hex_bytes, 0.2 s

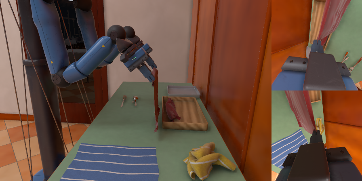R 63 188 792, 62 78 -8, 77 -63 -10, 2. L 98 186 1053, 63 78 -9, -77 63 10, 2. Base. Camera 468, 0 29 96, 100 1 0

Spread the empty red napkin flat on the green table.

7FB7147F583C8057FFFFF7FF8EA7F37C87F0810FB8800800800
